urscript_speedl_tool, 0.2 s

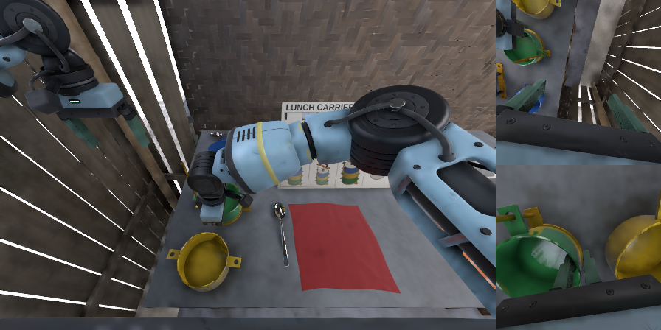R -85 469 232, 0 100 0, -3 0 -100, 17. L -301 236 306, 1 100 0, -100 1 0, 110. Base. Head 0 46. Camera 1305, 0 72 70, 100 0 0

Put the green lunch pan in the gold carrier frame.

speedl(in_tool([0.000, 0.000, 0.000, 0.00, 0.00, 0.00]), a=5) # right
rq_move(181) # right
speedl(in_tool([0.000, 0.000, 0.000, 0.00, 0.00, 0.00]), a=5) # left
rq_move(0) # left
set_base([0.000, 0.000, 0.00])
set_head([0.00, 0.00])
